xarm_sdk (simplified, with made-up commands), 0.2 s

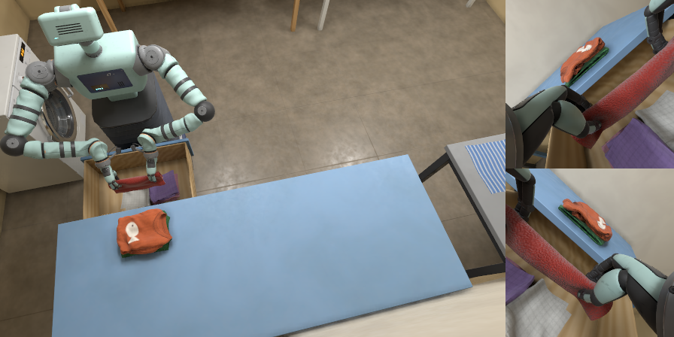R 454 -77 805, 12 12 -99, 99 -1 12, 7, tips 13 28 104, 17 47 105, 4 48 105. L 455 84 805, 12 -13 -98, -99 0 -12, 8, tips 13 -29 104, 17 -50 105, 3 -50 105. Base. Camera 1128 417 2147, -42 10 -90, 22 98 0
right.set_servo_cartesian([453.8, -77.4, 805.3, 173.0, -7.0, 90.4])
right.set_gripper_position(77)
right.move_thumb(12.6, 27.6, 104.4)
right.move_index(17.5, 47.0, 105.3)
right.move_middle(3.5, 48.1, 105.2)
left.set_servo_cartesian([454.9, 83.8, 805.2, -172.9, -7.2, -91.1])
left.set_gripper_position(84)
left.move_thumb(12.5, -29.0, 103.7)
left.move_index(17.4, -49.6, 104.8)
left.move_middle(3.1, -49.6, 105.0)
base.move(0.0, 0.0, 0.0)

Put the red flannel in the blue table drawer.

right.set_servo_cartesian([444.9, -77.5, 766.6, 175.3, -6.9, 90.2])
right.set_gripper_position(0)
right.move_thumb(13.8, 39.7, 100.6)
right.move_index(17.0, 39.9, 102.7)
right.move_middle(3.7, 44.3, 103.7)
left.set_servo_cartesian([445.3, 83.8, 766.2, -175.4, -7.2, -90.8])
left.set_gripper_position(0)
left.move_thumb(13.7, -37.8, 101.0)
left.move_index(17.7, -44.3, 102.9)
left.move_middle(3.4, -46.4, 103.5)
base.move(0.0, -0.2, 0.0)
